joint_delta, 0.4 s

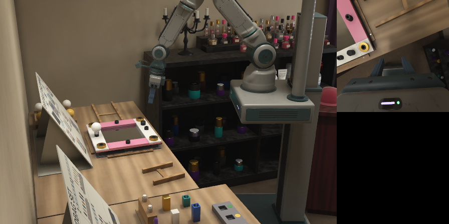R joints -7 34 -8 117 15 18 -14, 553 4 99, 21 0 -98, 1 -100 0, 50. Torso joints 559. Base. Camera 490 1837 760, -1 -93 -37, -100 1 0

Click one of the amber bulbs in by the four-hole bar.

R502503503497499501496500 B516500489
